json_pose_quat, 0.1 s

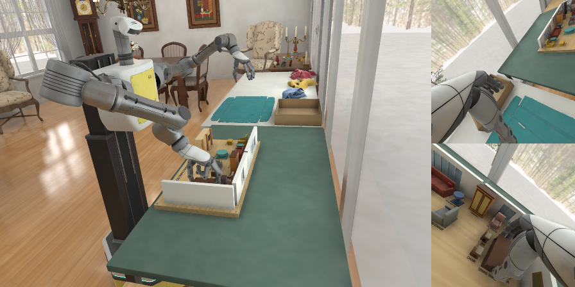R 482 -341 54, 0 0 -100, 100 -1 0, 70, tips 11 7 134, 26 93 135, 7 93 135, -11 46 60. L 473 540 236, 0 0 -100, -87 50 0, 104, tips 9 10 133, 25 -112 135, 6 -113 135, -11 -113 131. Base. Camera 786 -1186 596, -26 87 -41, 97 25 -8
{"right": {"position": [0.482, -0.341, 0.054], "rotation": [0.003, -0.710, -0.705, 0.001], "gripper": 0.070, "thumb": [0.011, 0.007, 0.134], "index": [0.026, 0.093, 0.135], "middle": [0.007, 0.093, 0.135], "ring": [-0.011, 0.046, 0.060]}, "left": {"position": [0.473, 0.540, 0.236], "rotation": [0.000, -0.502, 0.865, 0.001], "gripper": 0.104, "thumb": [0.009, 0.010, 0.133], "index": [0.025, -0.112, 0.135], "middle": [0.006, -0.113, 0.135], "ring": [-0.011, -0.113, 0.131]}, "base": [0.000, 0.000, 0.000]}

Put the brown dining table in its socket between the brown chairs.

{"right": {"gripper": 0.057, "thumb": [0.011, 0.009, 0.134]}}
